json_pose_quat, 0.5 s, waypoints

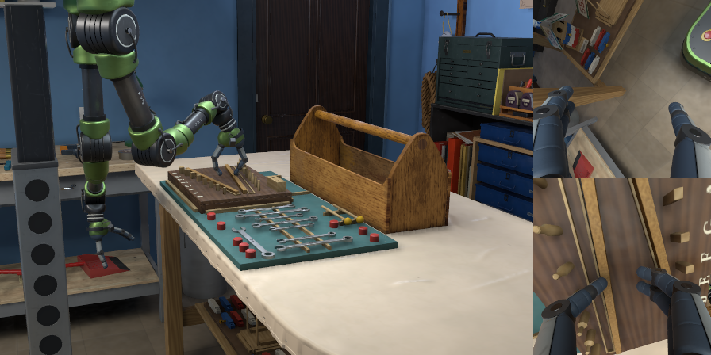R 500 109 1038, -11 2 -99, -98 16 11, 40, tips 0 -29 145, 12 28 146, -12 27 147. L 161 451 679, 54 2 -84, -74 -47 -49, 126, tips 0 75 145, 12 -74 147, -12 -74 147. Base. Camera -150 -1919 1528, 35 91 -23, 93 -36 0
{"right": {"position": [0.500, 0.109, 1.038], "rotation": [0.034, 0.647, -0.760, -0.044], "gripper": 0.040, "thumb": [0.000, -0.029, 0.145], "index": [0.012, 0.028, 0.146], "middle": [-0.012, 0.027, 0.147]}, "left": {"position": [0.161, 0.451, 0.679], "rotation": [0.155, -0.824, 0.493, -0.235], "gripper": 0.126, "thumb": [0.000, 0.075, 0.145], "index": [0.012, -0.074, 0.147], "middle": [-0.012, -0.074, 0.147]}, "base": [0.000, 0.000, 0.000]}

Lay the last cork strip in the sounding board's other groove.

{"right": {"position": [0.509, 0.107, 1.056], "rotation": [0.024, 0.648, -0.761, -0.029], "gripper": 0.025, "thumb": [0.000, -0.020, 0.143], "index": [0.012, 0.019, 0.145], "middle": [-0.012, 0.017, 0.145]}, "left": {"position": [0.161, 0.452, 0.679]}}
